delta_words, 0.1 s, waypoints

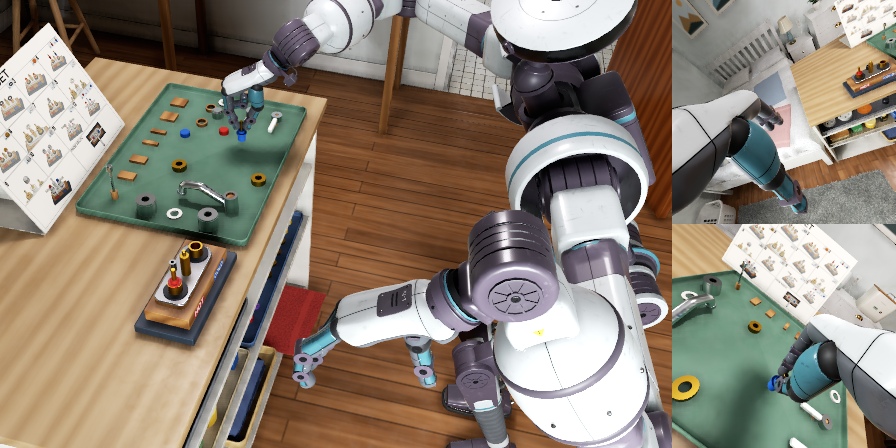R -168 1000 1410, -6 100 0, -100 -6 4, 0, tips 21 45 153, 25 68 155, 9 56 79. L 84 697 489, -1 100 0, 100 1 -6, 119, tips 21 14 152, 30 -130 154, 6 -130 154. Camera 1927, 4 68 73, 100 -6 0

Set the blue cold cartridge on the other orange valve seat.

R left 6 up 29 near 60 tipaway 0 open 1t501509498i501492497m500498501 L down 1 near 1 tipaway 0
